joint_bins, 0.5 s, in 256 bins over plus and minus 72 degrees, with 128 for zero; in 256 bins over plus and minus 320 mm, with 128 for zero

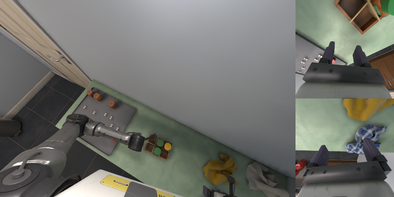R joints -6 91 -82 136 2 -45 88, 50 -399 169, 0 0 -100, 0 -100 0, 94. L joints 26 30 -92 122 25 -92 26, 190 66 120, 0 0 -100, -92 -40 0, 53. Torso joints 580. Base. Head 15 69. Camera 214 15 883, 35 9 -93, 26 -97 0

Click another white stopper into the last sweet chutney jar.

128 128 128 128 128 128 128 255 115 169 138 138 124 154 150 82 128 128 128 128 128 128
